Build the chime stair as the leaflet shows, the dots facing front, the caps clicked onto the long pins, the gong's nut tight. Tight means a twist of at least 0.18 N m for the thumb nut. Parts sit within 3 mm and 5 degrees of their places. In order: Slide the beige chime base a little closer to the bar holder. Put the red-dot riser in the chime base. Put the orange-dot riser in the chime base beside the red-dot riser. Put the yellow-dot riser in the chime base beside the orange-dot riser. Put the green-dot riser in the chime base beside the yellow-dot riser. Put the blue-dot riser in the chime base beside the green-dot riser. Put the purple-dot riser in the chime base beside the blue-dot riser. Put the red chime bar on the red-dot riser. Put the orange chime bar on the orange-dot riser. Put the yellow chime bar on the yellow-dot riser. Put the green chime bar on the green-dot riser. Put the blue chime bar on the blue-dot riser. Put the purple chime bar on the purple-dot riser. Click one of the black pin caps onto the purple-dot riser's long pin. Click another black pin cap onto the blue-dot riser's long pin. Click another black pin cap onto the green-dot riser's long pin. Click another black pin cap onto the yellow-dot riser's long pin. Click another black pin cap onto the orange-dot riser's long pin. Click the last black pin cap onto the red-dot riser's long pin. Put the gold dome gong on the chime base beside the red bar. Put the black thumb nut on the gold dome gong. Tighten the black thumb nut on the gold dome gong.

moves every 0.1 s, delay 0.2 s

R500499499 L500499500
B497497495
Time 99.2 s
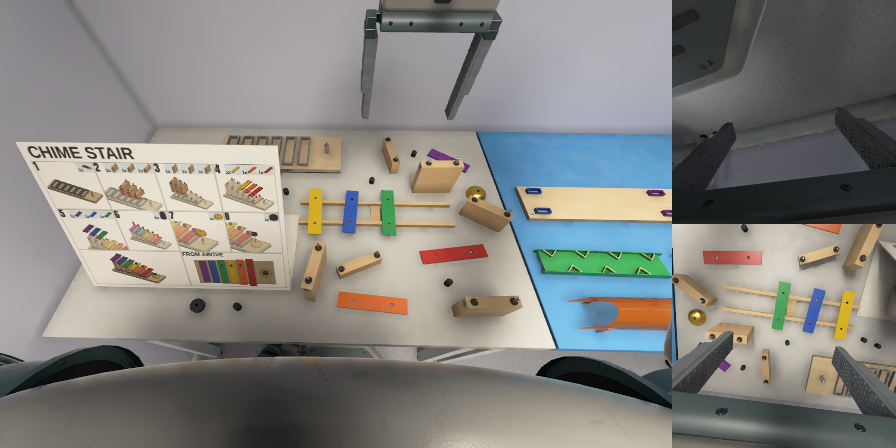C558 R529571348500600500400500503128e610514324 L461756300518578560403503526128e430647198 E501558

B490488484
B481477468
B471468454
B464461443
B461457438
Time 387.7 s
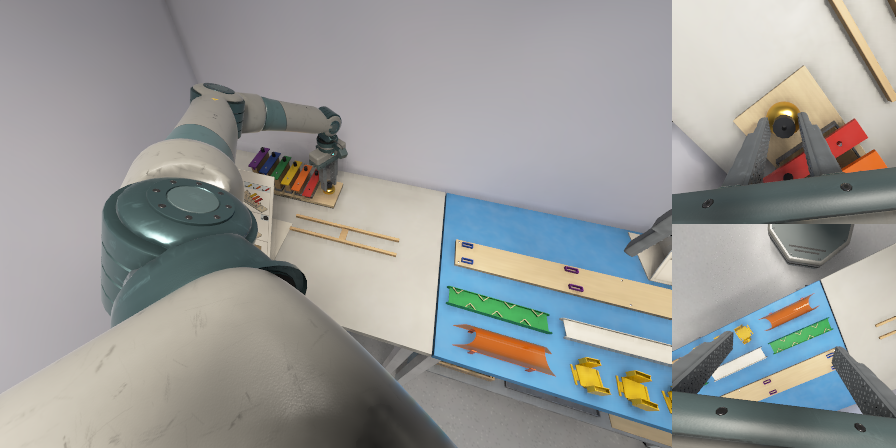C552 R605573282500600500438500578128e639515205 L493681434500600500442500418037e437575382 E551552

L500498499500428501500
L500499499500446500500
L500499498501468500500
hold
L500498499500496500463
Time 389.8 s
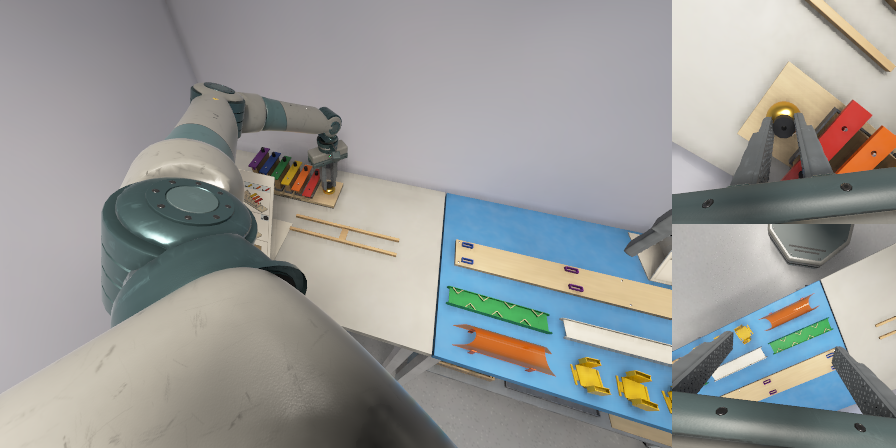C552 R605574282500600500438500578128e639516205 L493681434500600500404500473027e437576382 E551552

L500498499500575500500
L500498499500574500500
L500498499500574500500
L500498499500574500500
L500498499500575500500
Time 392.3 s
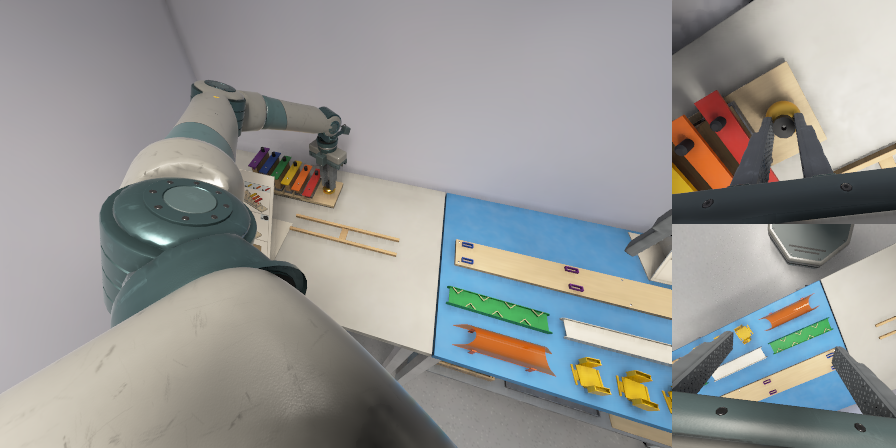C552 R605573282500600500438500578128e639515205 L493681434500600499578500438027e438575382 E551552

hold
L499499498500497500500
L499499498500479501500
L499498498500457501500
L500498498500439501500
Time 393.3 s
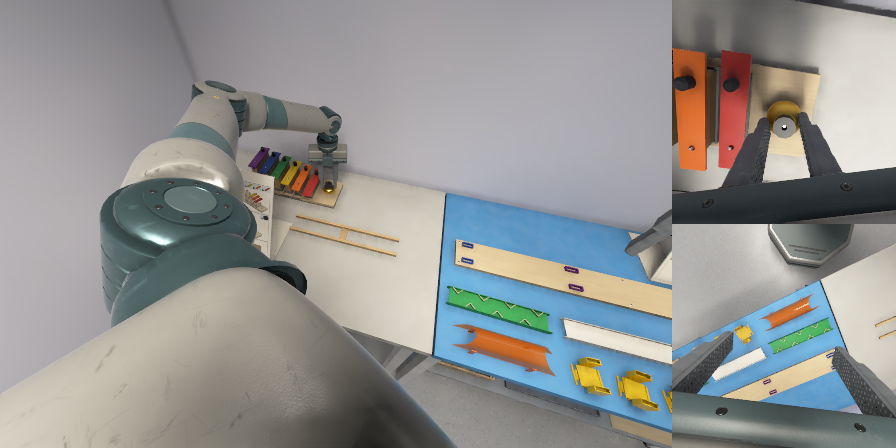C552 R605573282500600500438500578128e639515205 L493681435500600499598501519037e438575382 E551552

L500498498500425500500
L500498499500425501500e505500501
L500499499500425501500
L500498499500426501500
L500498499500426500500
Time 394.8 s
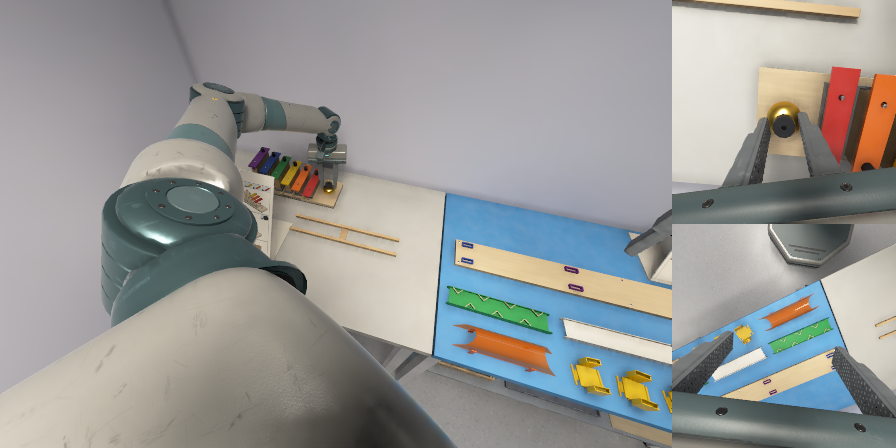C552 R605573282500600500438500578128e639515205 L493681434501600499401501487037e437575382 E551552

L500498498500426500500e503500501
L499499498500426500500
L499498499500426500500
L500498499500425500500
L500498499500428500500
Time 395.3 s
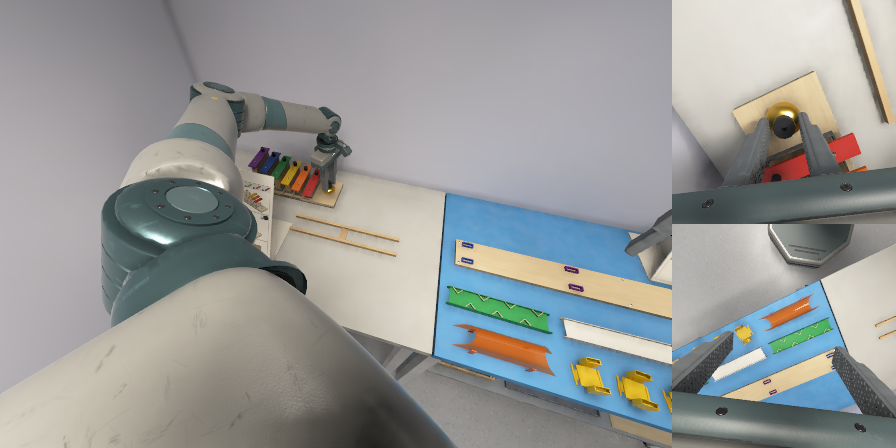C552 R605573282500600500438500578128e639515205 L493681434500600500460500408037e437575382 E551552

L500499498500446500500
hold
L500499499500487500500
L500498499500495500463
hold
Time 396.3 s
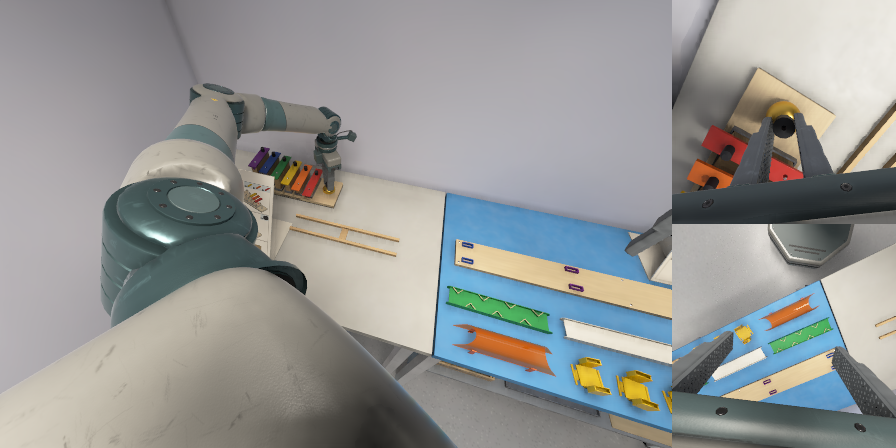C552 R605573282500600500438500578128e639515205 L493681434500600500537500407027e437576382 E551552

L500498499501561500500
L500498499501570500500
L500498499501573499500
L500498499500574499500e504500501
L500498499500574499500
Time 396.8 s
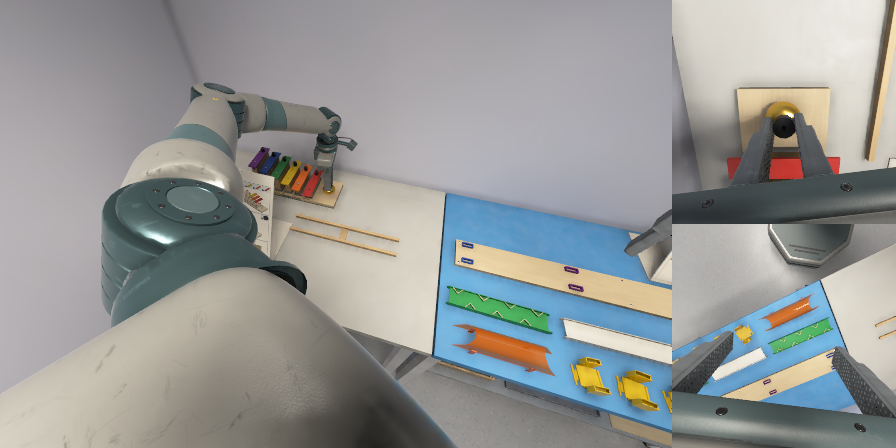C552 R605573282500600500438500578128e639515205 L493681434500600500463500407027e437576382 E551552

L500498499501574499500
L500498499501575499500
L500498499501575499500
L500498499500575499500e504499501
L500498499500574499500
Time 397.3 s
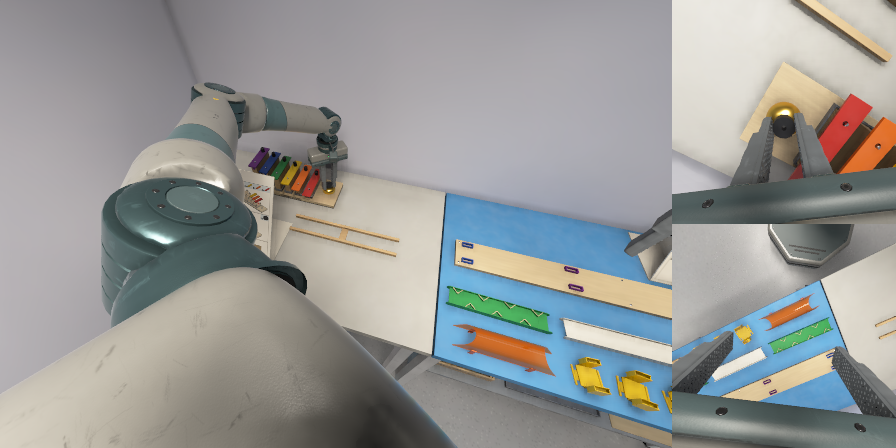C552 R605573282500600500438500578128e639515205 L493681434500600499401500483027e437576382 E551552

L500498498500574499500
L500498498500574499500
L500498498500575499500
L500498498500575499500e503500501
L500498498499575499500
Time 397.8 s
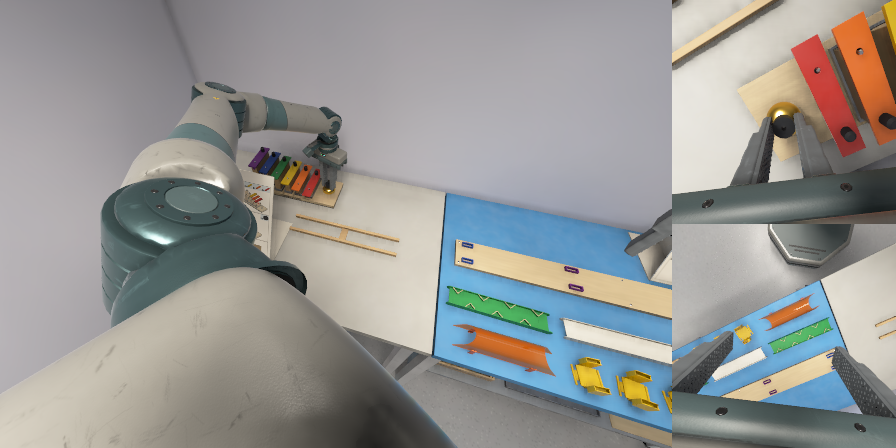C552 R605573282500600500438500578128e639515205 L493681434499600499435500576027e438576382 E551552

L500498498499574499500
L500498498499574499500
L500498498499574499500
L500498498499575499500e506500502
L500498499499575499500
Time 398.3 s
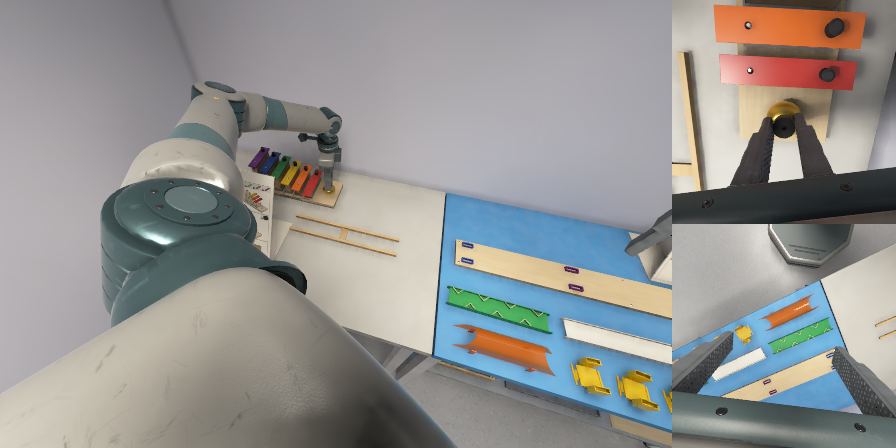C552 R605573282500600500438500578128e639515205 L493681434500600500531500595027e437575382 E551552

L500498499499575500500
L500498499500574500500
L500498499500574500500
L500498499500574500500
L500498499500575499500e503499501
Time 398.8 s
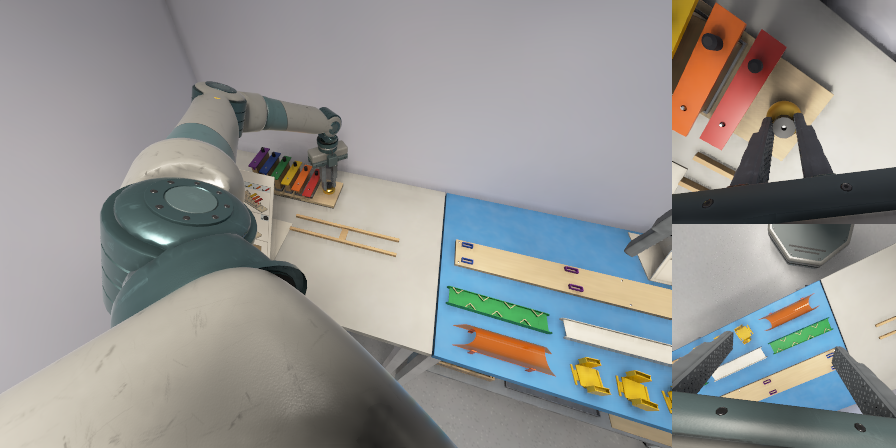C552 R605574282500600500438500578128e639516205 L493682434500600499597501523027e438575382 E551552

L500498499500572499500
L500498499500554499500
L500498499500532499500
hold
hold
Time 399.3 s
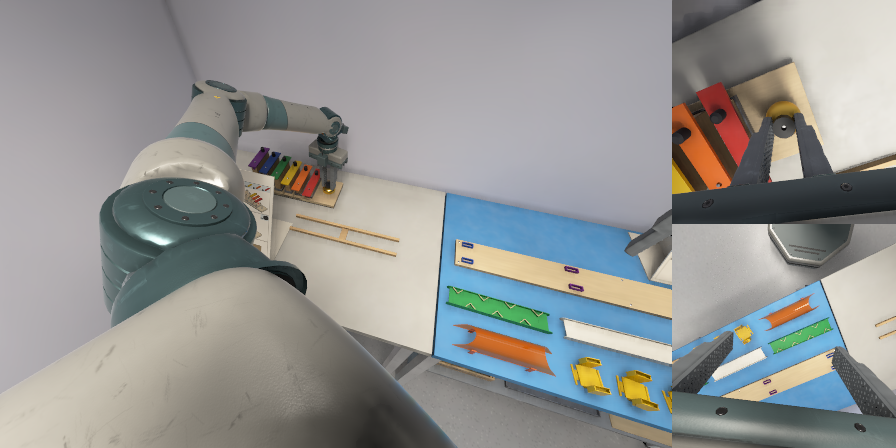C552 R605573282500600500438500578128e639515205 L493682434499600500581500442027e438575382 E551552

hold
hold
L500498499500500499515
L500498499500500499510
hold
hold
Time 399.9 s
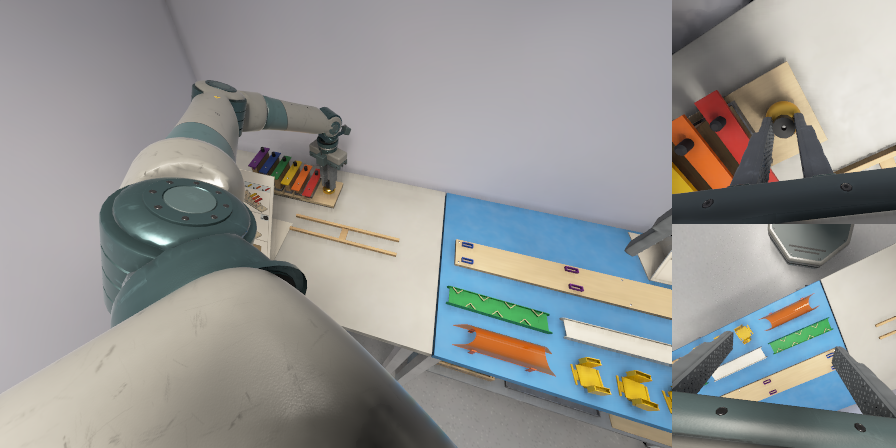C552 R605573282500600500438500578128e639515205 L493681435500600500579500438042e438575382 E551552

L499498498500497500500
L500498498500479500500
L500498498500457500500
L500499498500440500500
L500499499501431500500e504501501
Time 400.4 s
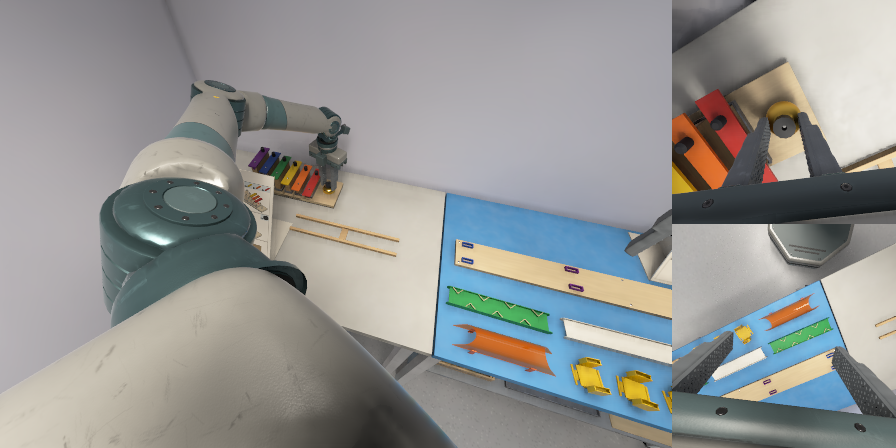C552 R605573282500600500438500578128e639515205 L493681434500600500585500447037e437575382 E551552

L500499499501428501500
L500498499501427501500
L500498499501427500500
L500498499501427500500
L499498498501426500500e503500501
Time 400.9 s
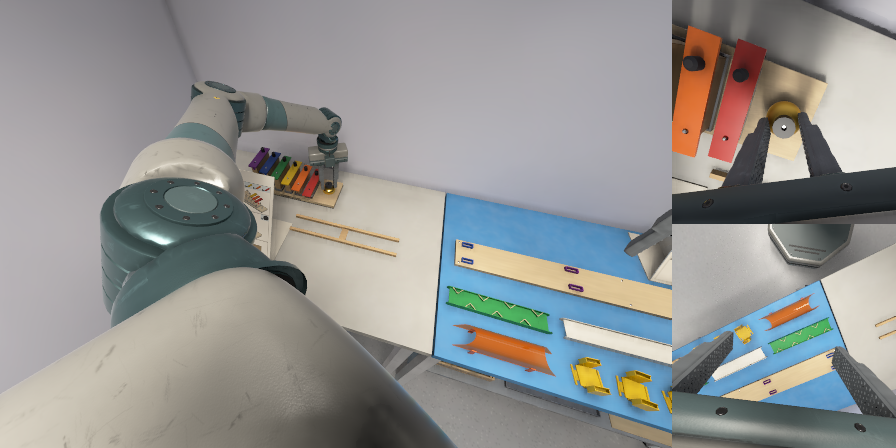C552 R605574282500600500438500578128e639516205 L493682435499600500593500538037e438575382 E551552

L499499498500426500500
L499498498500426500500
L500498499500426500500
L500498499501427500500
L500499499501427500500e505501501
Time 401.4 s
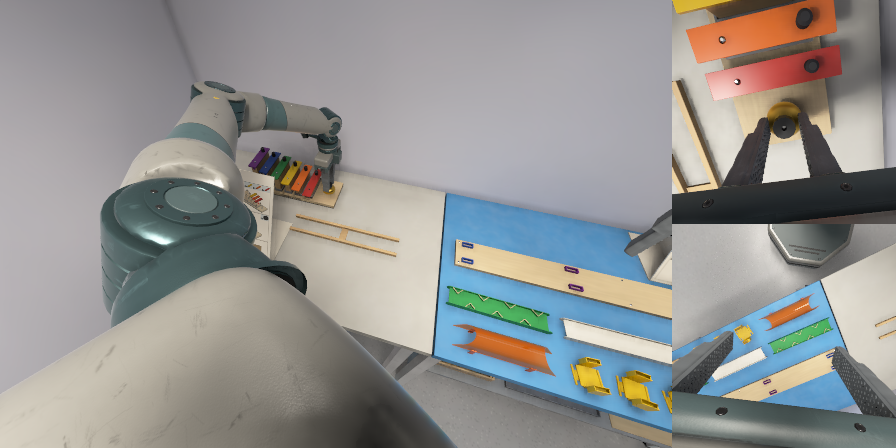C552 R605573282500600500438500578128e639515205 L493681434499600500516500599037e437575382 E551552

L500499498501427500500
L500498498500426500500
L500498498500426500500
L499498498500426500500
L500499498500426500500e504502501
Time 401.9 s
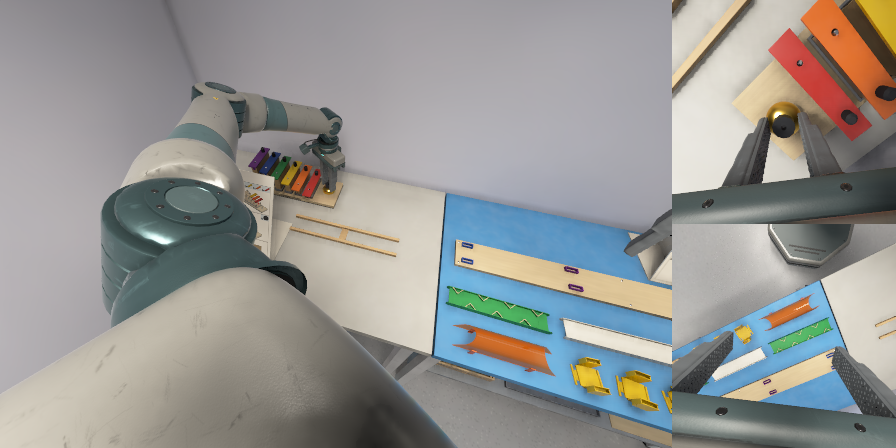C552 R605574282500600500438500578128e639516205 L493682434499600500425499566037e438576382 E551552

L500499499501427500500
L500498499501427500500
L500498499501427500500
L500498498500426500500
L500499498500426500500e505501501
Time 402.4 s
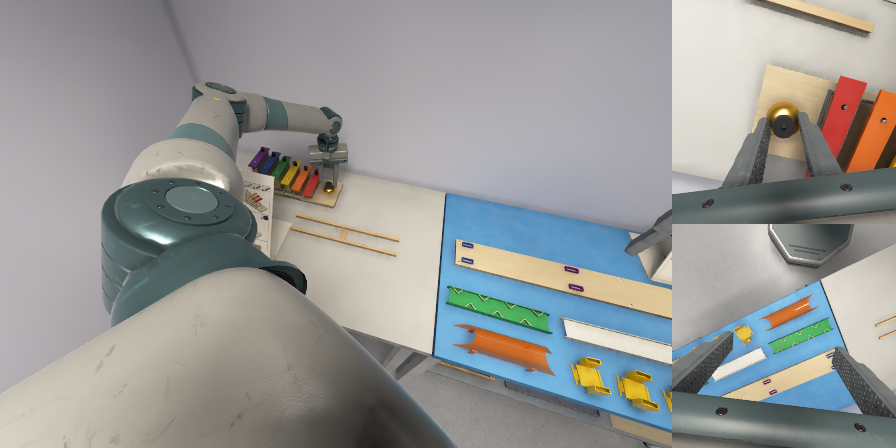C552 R605573282500600500438500578128e639515205 L493681434499600500404499471037e438576382 E551552

L500499498500426500500
L500498499501426500500
L500498499501427500500
L500498499501429500500
L500498499501447500500
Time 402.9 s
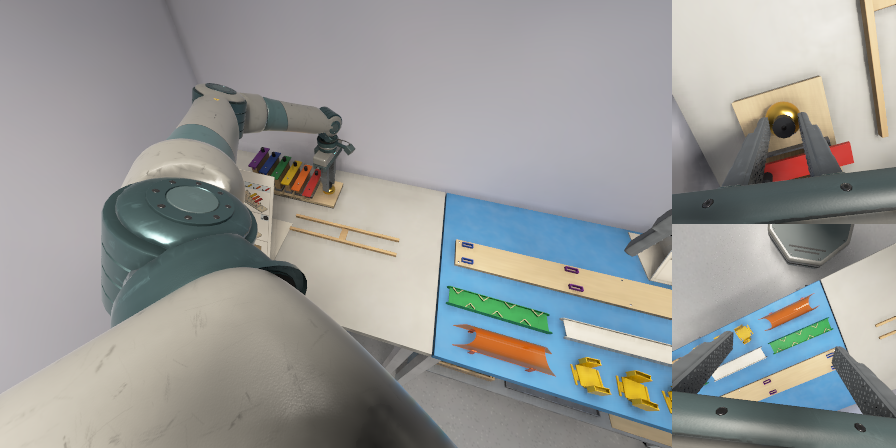C552 R605573282500600500438500578128e639515205 L493682434499600499475499403037e438576382 E551552

L500498499500469500500
L500499498500487500500
L500499498500496500463
hold
hold
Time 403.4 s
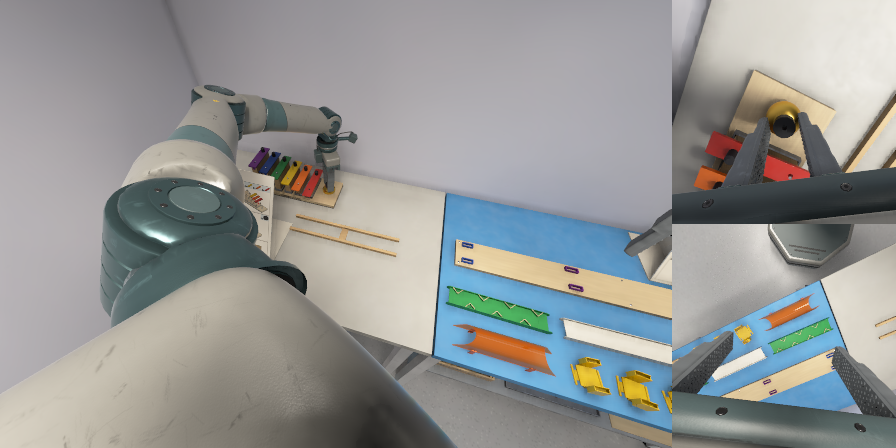C552 R605573282500600500438500578128e639515205 L493681434500600499531499405032e437577382 E551552

hold
L500499499500502500500
L500499499500520500500e504498501
L500499499500542500500
L499499499500561500500
L499499499500569500500
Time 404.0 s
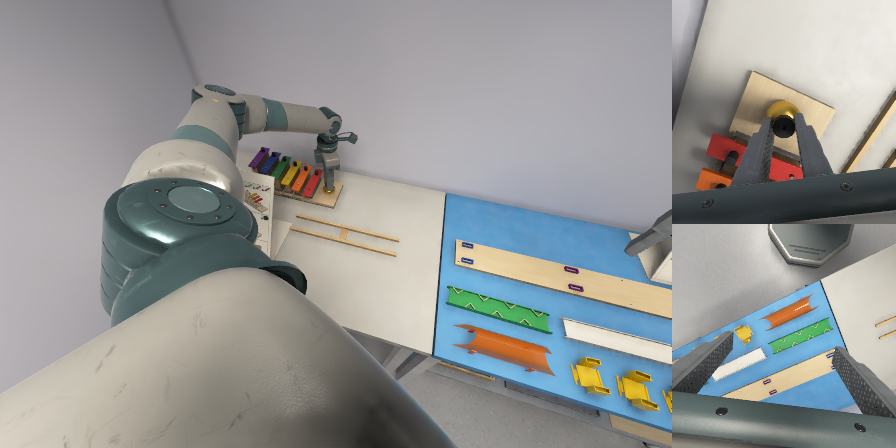C552 R605573282500600500438500578128e639515205 L493681435500600499514499401027e438576382 E551552

L499499499500572500500
L499499499499573500500e505500501
L499499499499574500500
L500499499499574500500
L500499499499574500500
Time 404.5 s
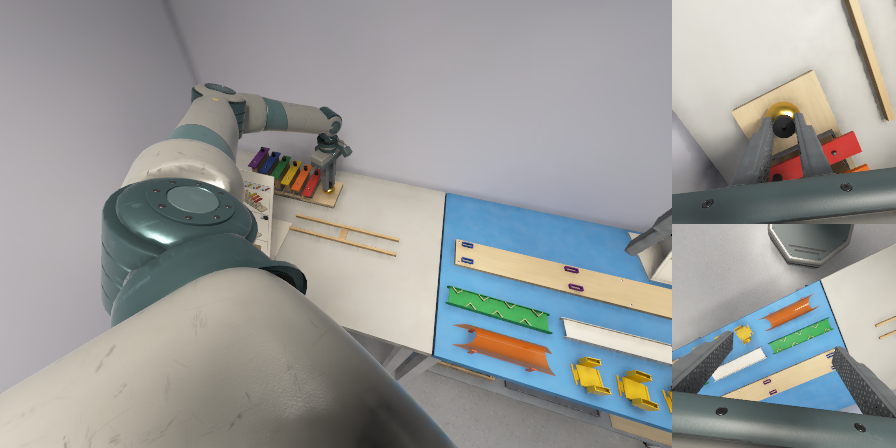C552 R605573282500600500438500578128e639515205 L493681435499600500426499433027e438576382 E551552

L500499499499573500500
L499499499499573500500e505500501
L499499499500574500500
L499499499500574500500
L500499499500574500500
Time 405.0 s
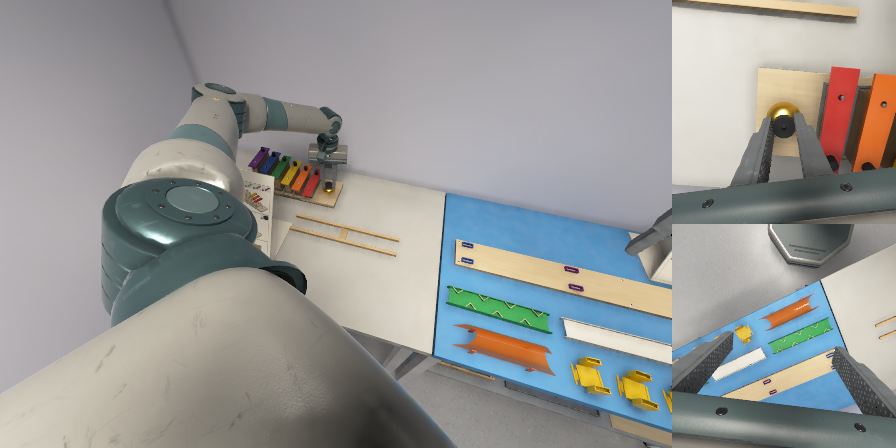C552 R605573282500600500438500578128e639515205 L493682435499600500404499528027e438576382 E551552

L500499499500574500500
L500499499500574500500e505499502
L500499499500574500500
L500499499500574500500
L500499499499574500500
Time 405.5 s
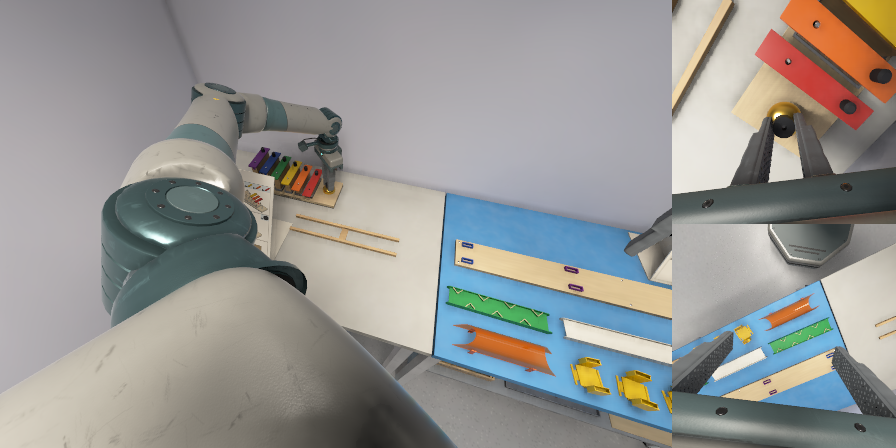C552 R605573282500600500438500578128e639515205 L493682435499600501474499596027e438575382 E551552

L500499499499574500500
L500499499500574500500
L500498499500495500500
hold
hold
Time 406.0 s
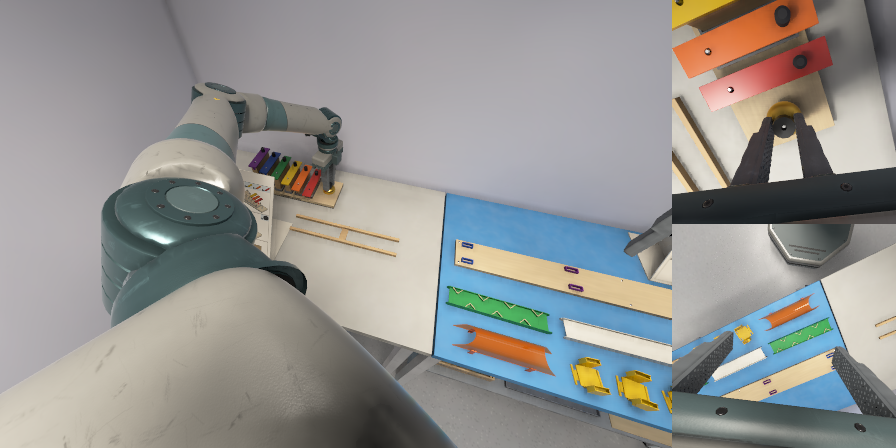C552 R605574282500600500438500578128e639516205 L493682435500600500559500581026e437576382 E551552

hold
hold
L500498499500503500500
L500498499500511500500
L500498499500517500500
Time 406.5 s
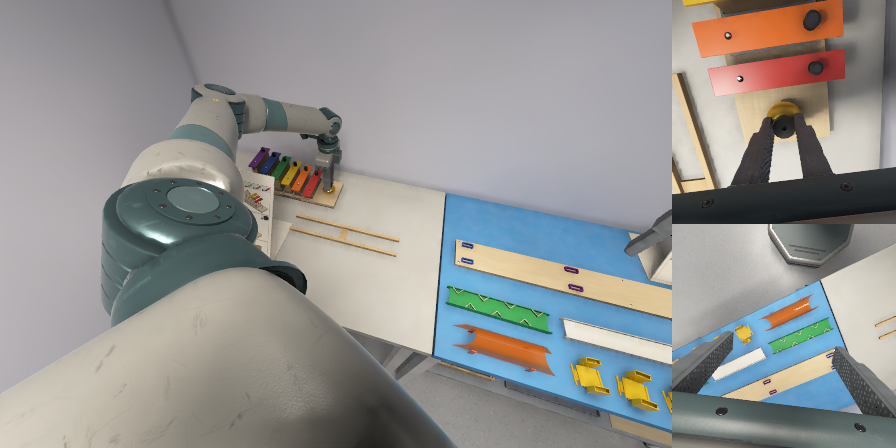C552 R605574282500600500438500578128e639516205 L493682435500600500530500595026e437576382 E551552

L500498499500519500500e505499502
L500498498500515500500
hold
hold
hold
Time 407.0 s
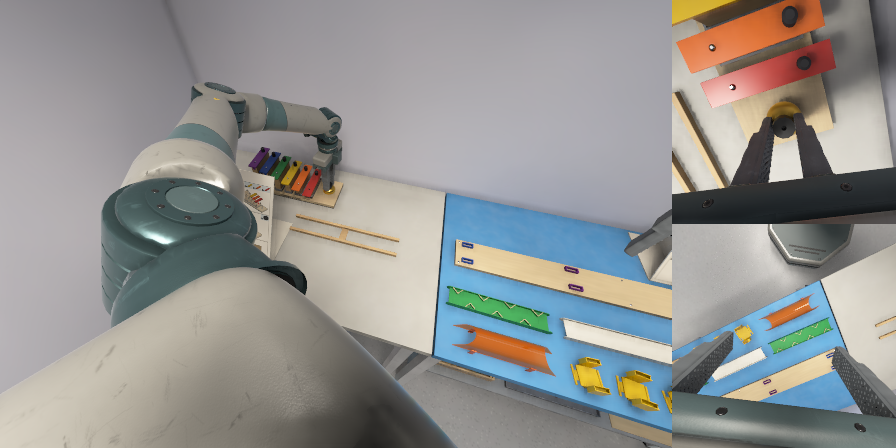C552 R605573282500600500438500578128e639515205 L493682434500600500547500588026e437575382 E551552

hold
hold
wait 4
L500498498500501500515
L500498498500501500510
hold
